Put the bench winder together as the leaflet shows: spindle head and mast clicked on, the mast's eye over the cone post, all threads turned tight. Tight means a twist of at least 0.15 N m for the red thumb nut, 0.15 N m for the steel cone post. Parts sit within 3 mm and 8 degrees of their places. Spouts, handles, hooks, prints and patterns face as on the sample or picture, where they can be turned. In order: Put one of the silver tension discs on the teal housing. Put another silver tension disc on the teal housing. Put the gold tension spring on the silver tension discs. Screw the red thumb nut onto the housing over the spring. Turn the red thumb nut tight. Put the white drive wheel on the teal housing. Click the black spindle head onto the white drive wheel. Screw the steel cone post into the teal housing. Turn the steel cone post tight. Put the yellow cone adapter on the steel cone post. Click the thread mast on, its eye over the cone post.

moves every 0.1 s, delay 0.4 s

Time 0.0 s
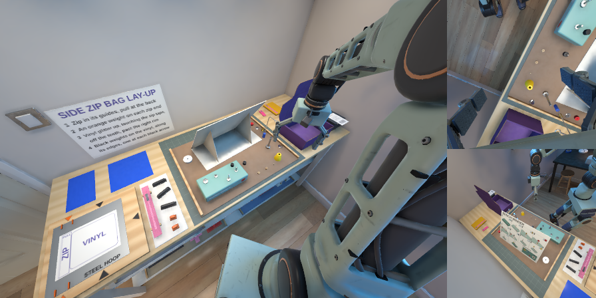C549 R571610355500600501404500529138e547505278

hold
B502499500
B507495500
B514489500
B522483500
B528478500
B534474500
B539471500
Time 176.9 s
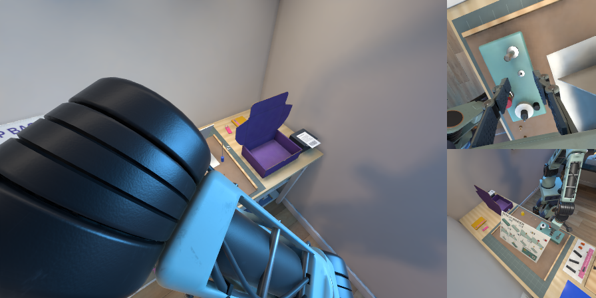C549 R423641300498600500450499587048e486520264

R544508518500481499500
R546511517500481499500
R548513517500481500500
R551514518500481500500
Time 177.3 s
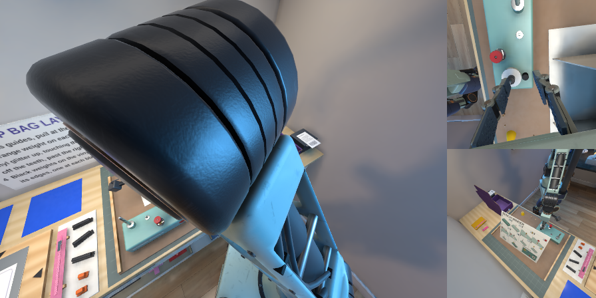C549 R443638311499600500428499570048e498513269

R550513517500481499500
R550514517500480499500
R549514517501480500500
R550514518501480500500
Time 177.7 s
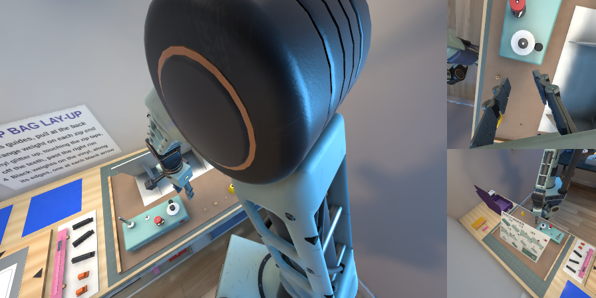C549 R463642319499600500412499547048e506510274

R549513517500481499500
R547513516500482499500
R543512515500483500500
R533509512500487500500
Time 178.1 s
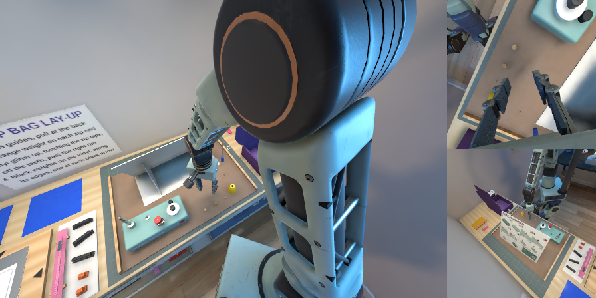C549 R482648325499600500403499523048e514510281

R523506508501491499500
R510503504
R503501501
R500500501500500500500
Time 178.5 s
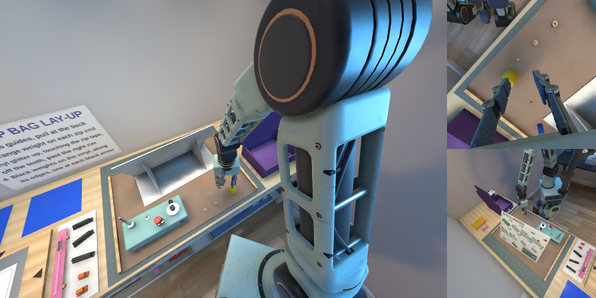C549 R505654334499600500400499493048e523511288

hold
hold
R500505500
R500511500
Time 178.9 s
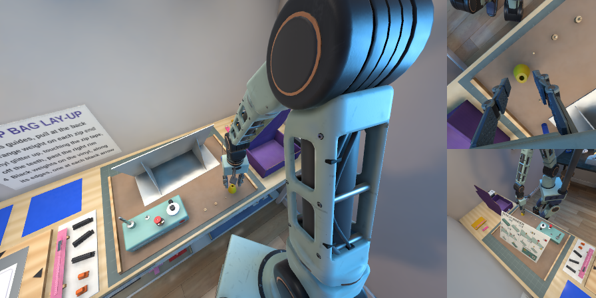C549 R511656336500600501401500485048e525512291

R499516500
R499518500
R500515500
R500510500
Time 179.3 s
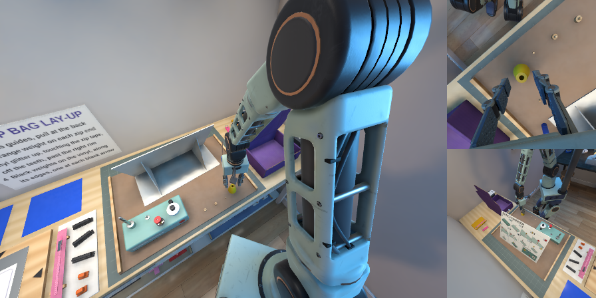C549 R511657336500600501401500485048e525512292

hold
R500501500
R500500500500500500472
hold
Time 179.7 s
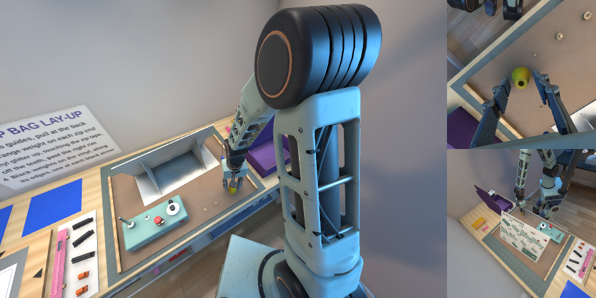C549 R511663336500600501401500485048e523516297

hold
hold
hold
hold
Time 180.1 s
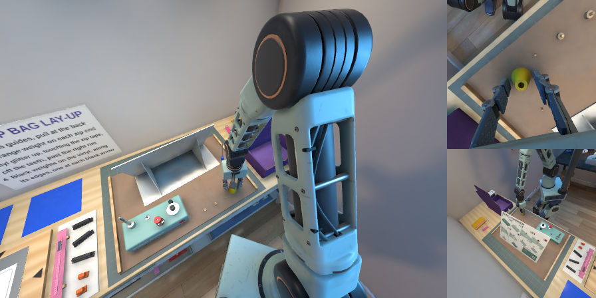C549 R511665336500600501401500485047e523517298

hold
hold
R500491500
R498483499
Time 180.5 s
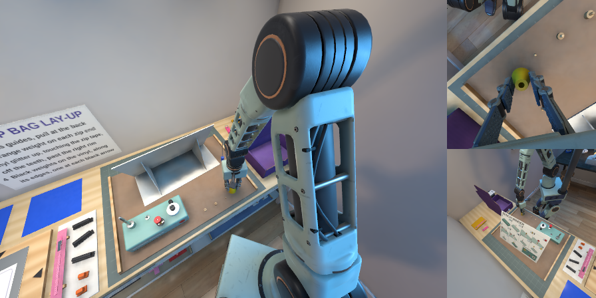C549 R511665336500600501401500485032e523517298

R487477493500499500500
R473476486500497500500
R462477481500495499500
R456480478500495500500
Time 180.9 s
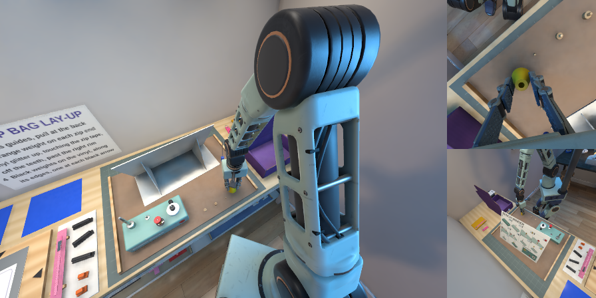C549 R511662336500600501401500485032e523516297

R454481478499495500500
R454481477499495500500
R454481478500495500500
R454481477500495501500
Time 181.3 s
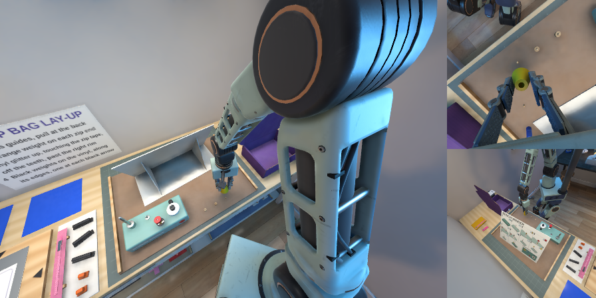C549 R498652330501600501402501480032e521510286

R454481477499495501500
R454481478499495500500
R454482478500494500500
R454482477500494501500
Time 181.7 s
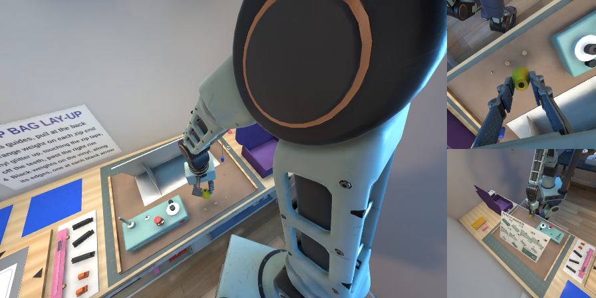C549 R478644319501600501404501472032e517508277

R453481477500495501500
R454481478500495500500e484504492
R453482477499495500500e482505493
R453482477499495501500
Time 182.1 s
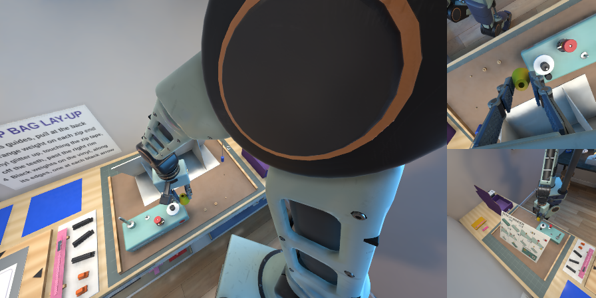C549 R458636309500600501407501464032e513507272

R454482478500494501500
R454484479500494501500
R453491483500495501500
R455501490500495500500
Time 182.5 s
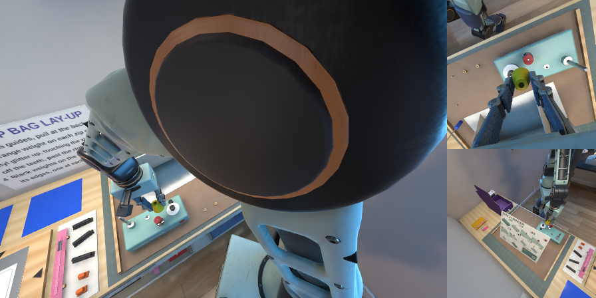C549 R438628299501600501409501458032e506509269

R466507496
R478508500500498501500
R490504501
hold
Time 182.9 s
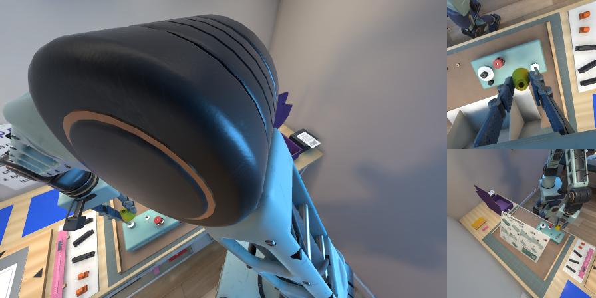C549 R420622291500600501413500451032e496514269

R500500500
hold
hold
R500502500
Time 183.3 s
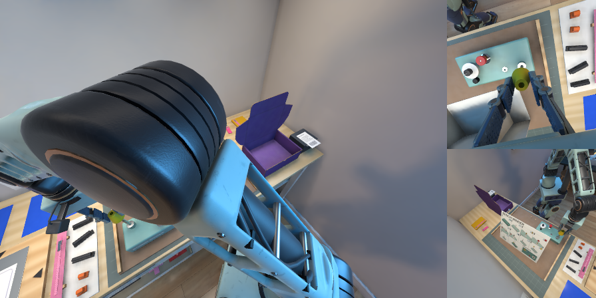C549 R409625290500600501415500448032e488520270

R500504501
R500504501
R500504500
R500504500
R500504500
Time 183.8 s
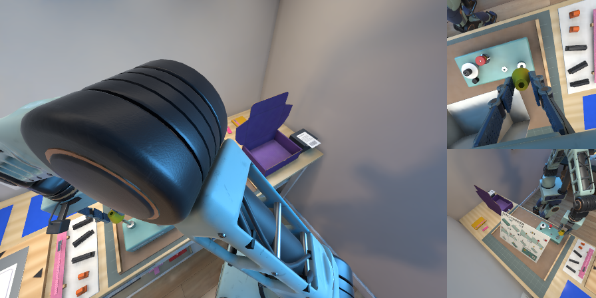C549 R410625290500600501415500448032e488520270

R500504500
R500504500
hold
hold
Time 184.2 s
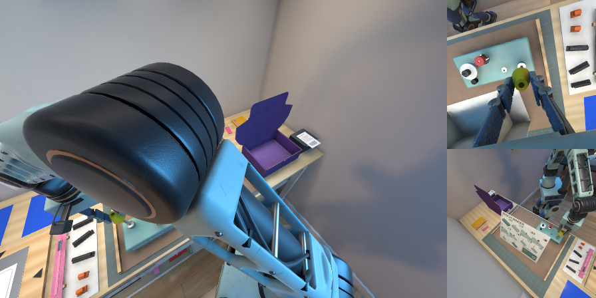C549 R410627290500600501415500448032e487521270

hold
R500507500
R500514500
R500520500
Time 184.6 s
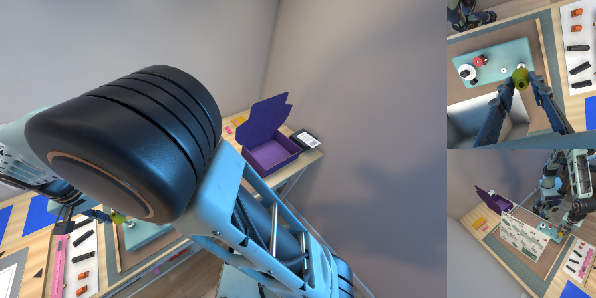C549 R409628290500600501415500448032e487521271

R500522500
R500524500
R500523500
R500520500
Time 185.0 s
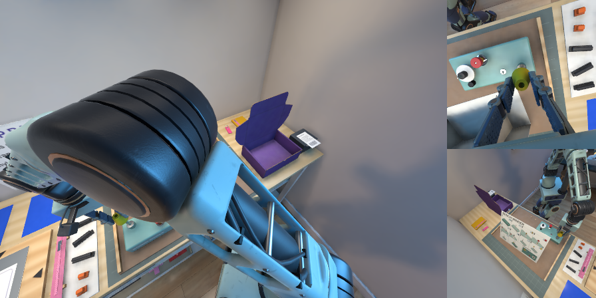C549 R409632290500600501415500448032e486522271

R500515500
R500510500
R500507500
R500503500
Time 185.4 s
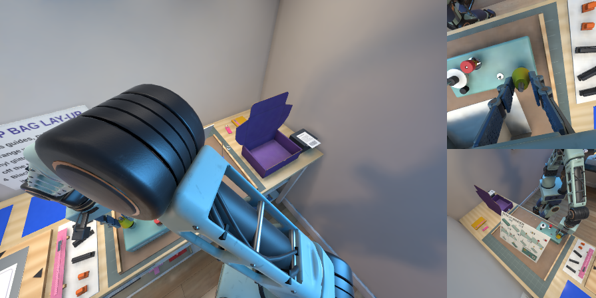C549 R410642290500600501415500448032e482526272

hold
hold
R500501500500500500513
hold
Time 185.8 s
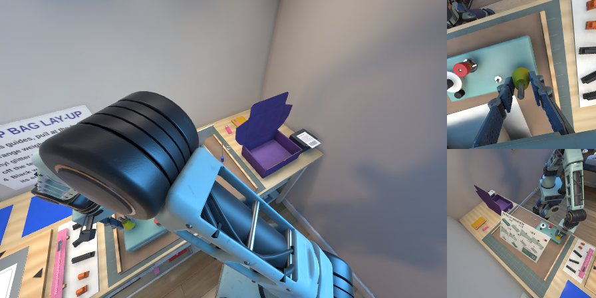C549 R409646291500600501415500448032e480528273

hold
R500500500
hold
hold
R500495500
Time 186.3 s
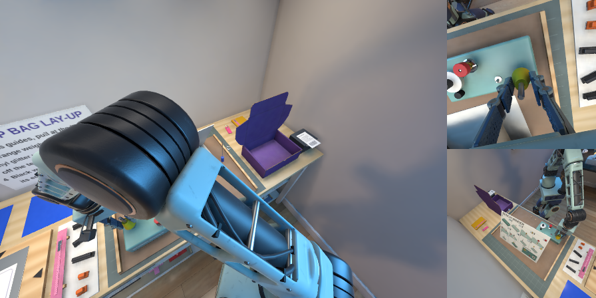C549 R409646290500600501415500448038e480527273

R500487500
R501475501
R502462503
R507453508
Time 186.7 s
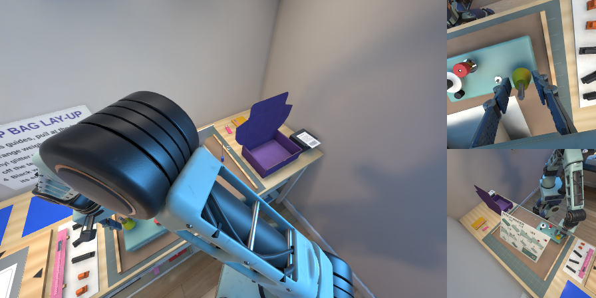C549 R410646290500600501415500448045e480527273

R515453515
R523460523499500500481
R530470531
R535482535500500499500
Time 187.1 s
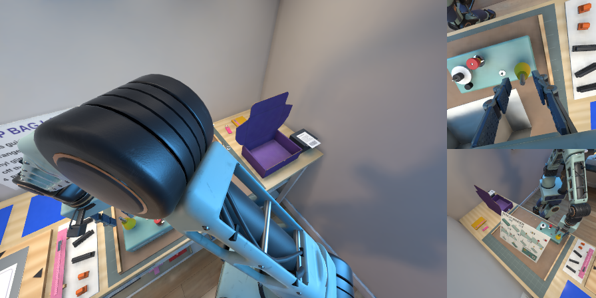C549 R410636291499600501415500448045e485523272

R538491538
R539497539
R539499540
R539500539
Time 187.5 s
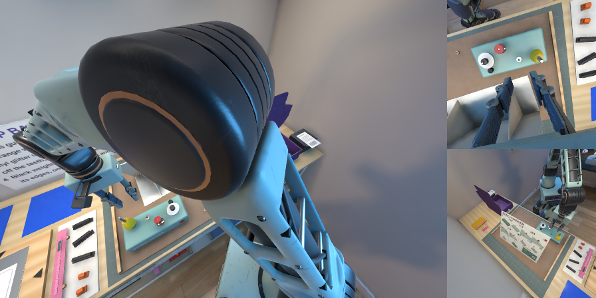C549 R421618302499600500415499448032e496515273

R539500538
R539501539
R538500539
R539500539
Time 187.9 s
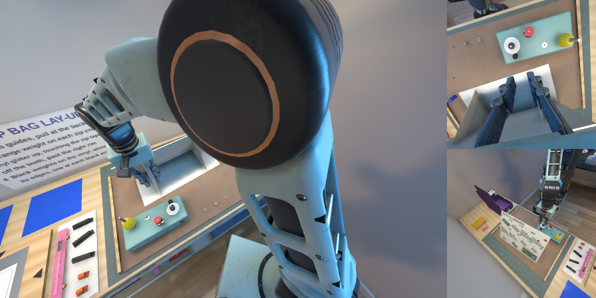C549 R438616319499600501415500448026e505511276

R540500540
R539500539500500500500e508503512
R539500540
R539500539
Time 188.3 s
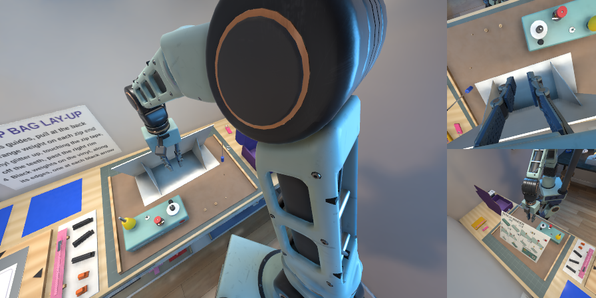C549 R455616336500600501415500448026e512510280

R539501539
R538500539
R538500539
R537502538
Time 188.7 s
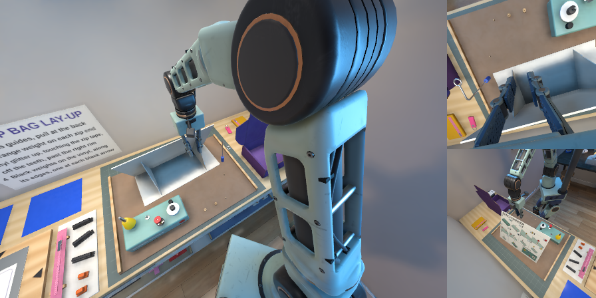C549 R472616354499600500415500448026e517511286

R535505535
R526510527
R514515514
R504514504
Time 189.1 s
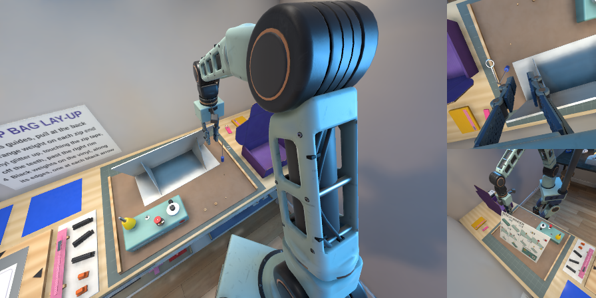C549 R489616371500600500415500448026e521515294

R501507500
hold
hold
R499500500
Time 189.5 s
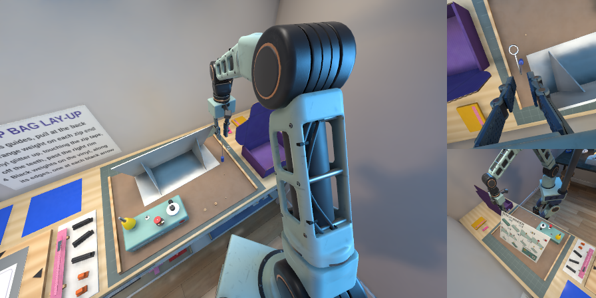C549 R498621380500600500415500448026e523520302

hold
R500501500
R500505500500501500500
R500511500500502500490
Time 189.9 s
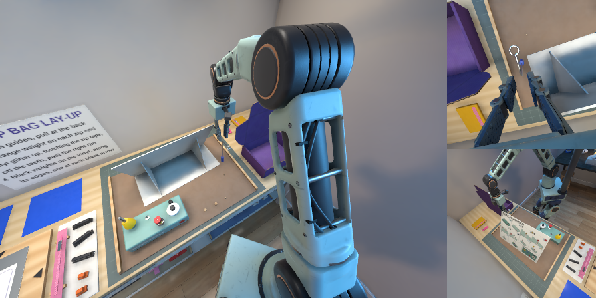C549 R498622380500600501415500448026e523520303

R500517501
R500518500
R500515500
R500510500
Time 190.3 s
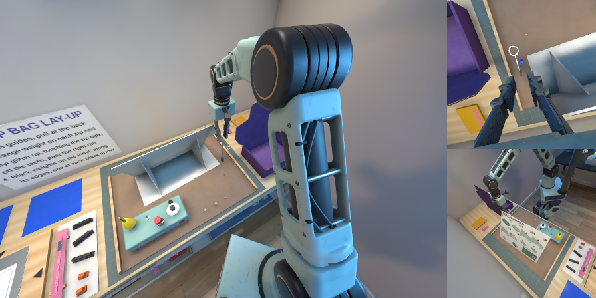C549 R498623380500600501414500448026e523520303

R500505500
hold
hold
R500500500500500500484
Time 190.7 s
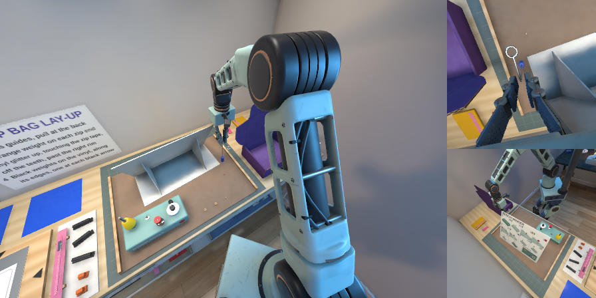C549 R498630381500600501414500450016e522522305

hold
hold
hold
hold
hold
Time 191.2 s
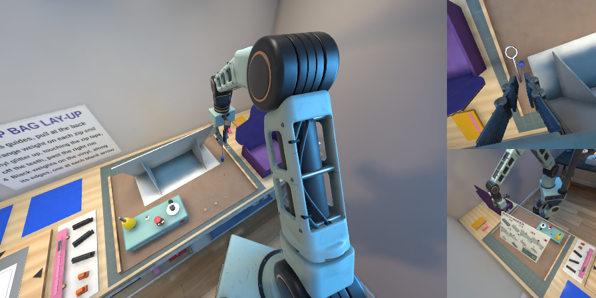C549 R498631381500600501414500449013e522522305

hold
hold
R500491500
R498483499500501500500
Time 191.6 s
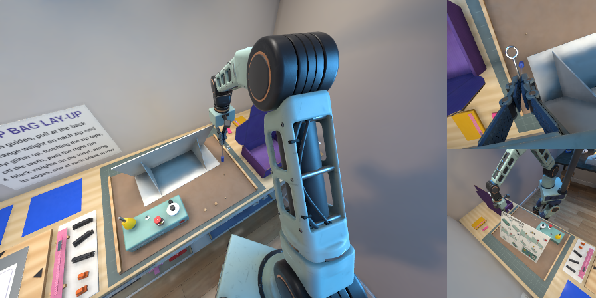C549 R498631381500600501414500449003e522522305

R491481492500505500500
R482484483500510500500
R473488474500514500500
R468491469500517500500
R466493468499519500500
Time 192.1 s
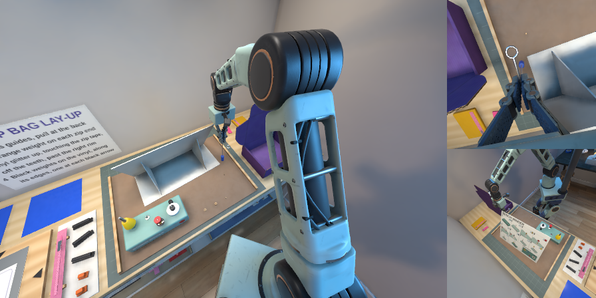C549 R498628380500600501413500450003e523521304

R465494467499519500500
R465494467499519500500
R465493467500519500500
R465493467500519500500
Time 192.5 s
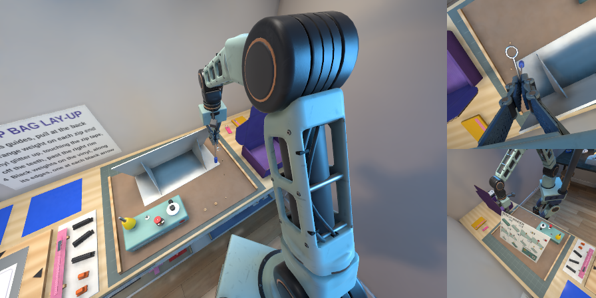C549 R487622370500600501405500468003e519516296

R465494467499519500500
R465494467499519500500
R465494467500520500500
R467494468500519500500
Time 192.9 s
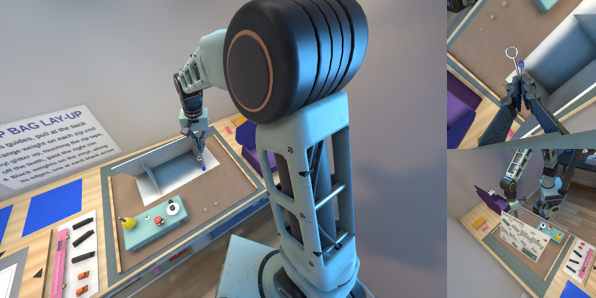C549 R472620356500600501400500496003e514513287

R469494469499519501500e488499484
R470495469499519501500
R470496468500518500500
R469496464500518500500
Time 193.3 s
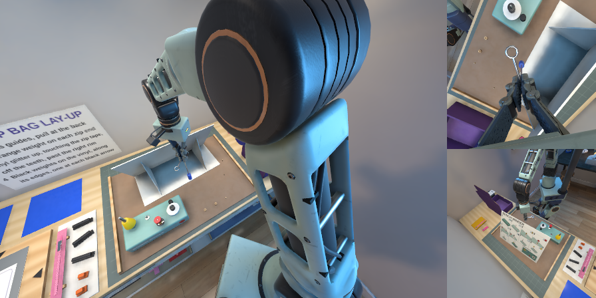C549 R457617341500600501403500525003e509511280

R468496461500518500500
R470497460500519500500
R472498460500519501500
R473498462500518501500
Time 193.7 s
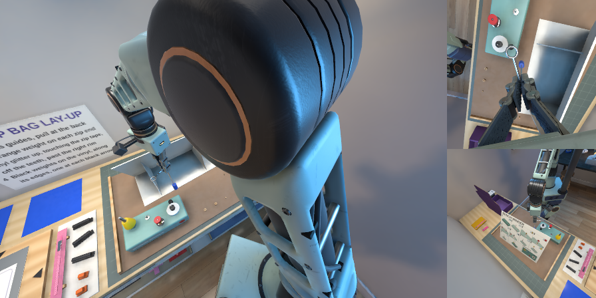C549 R444615327500600500414500551003e504511273

R476498466500517500500
R481499474499513500500
R488499483499508501500
R494499493500504501500
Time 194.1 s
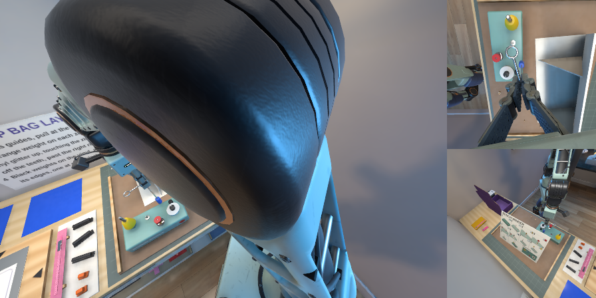C549 R432613312500600500429500570003e500511267

R498499498
hold
hold
R501501501
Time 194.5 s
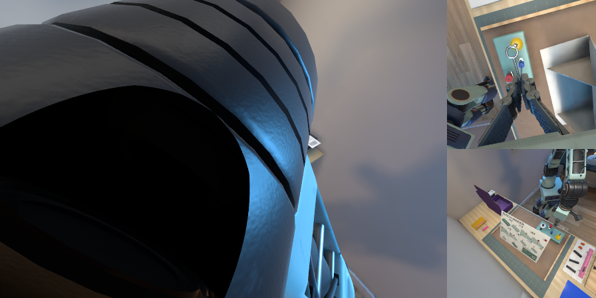C549 R423613298499600500446500584003e497512262

R501503501500501500500
R501504501
R500504500
R500504500
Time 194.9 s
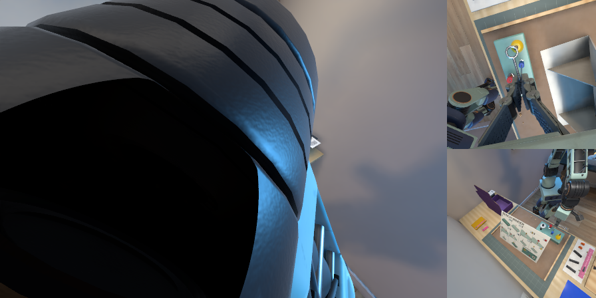C549 R422613298499600500447499585003e497512262

R500504500
R500504500
R500505500
R500505500
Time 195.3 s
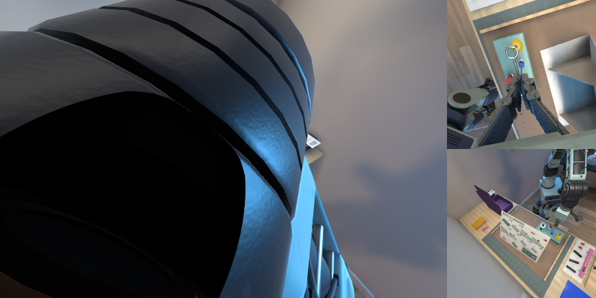C549 R422614298499600500448499585003e497512262

R500505500
R500504500
hold
R500500500
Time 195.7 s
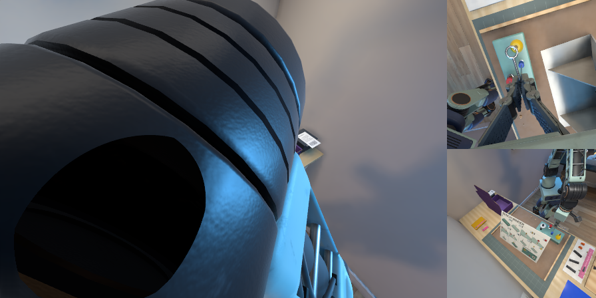C549 R422616298499600500448499585003e496513262

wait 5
R500503500
R500506500
R500510499
R500512499
R500513499
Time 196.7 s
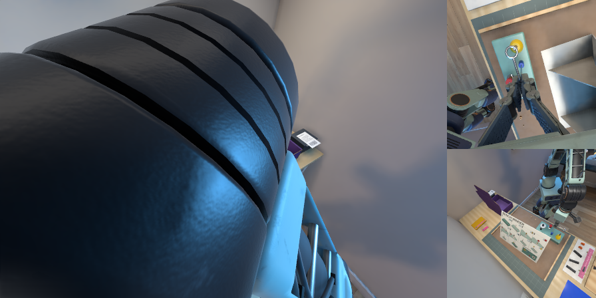C549 R422617298499600500448499585003e495513263

R501512500499500499500
hold
hold
R500509500
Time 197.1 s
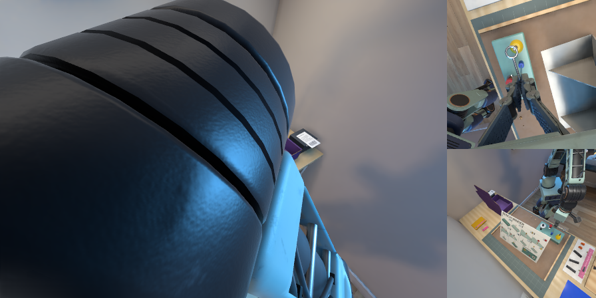C549 R422618298498600501448499585003e495513263

R500506500
R501502500
R501500500500500499518
R500499500
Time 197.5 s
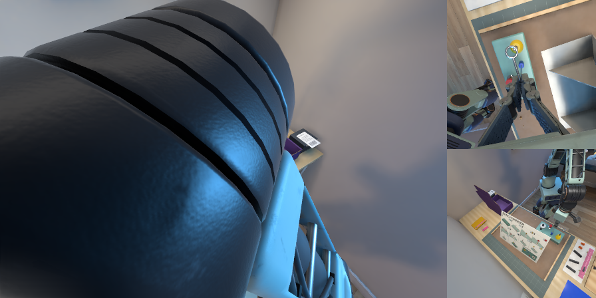C549 R422618298498600500448499585003e495513263

R500499500
hold
R500498500
R500491500
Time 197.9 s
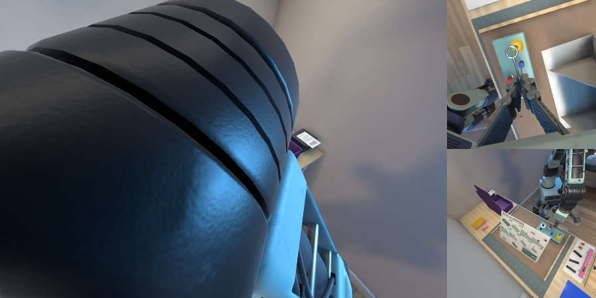C549 R422617298499600500448499585008e496513263

R500485500
R500489500e506497505
Re506499512
Re507500515
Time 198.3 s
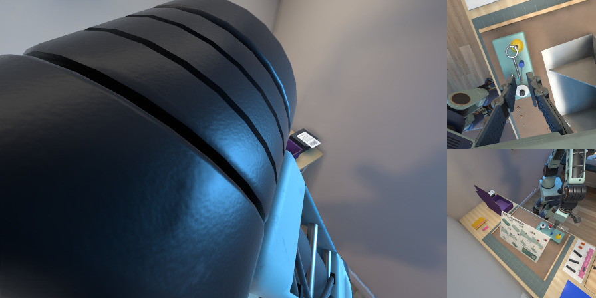C549 R422617298499600500448500585024e495513263

Re507500516
Re507501516
Re507501516
R500500500e506502516
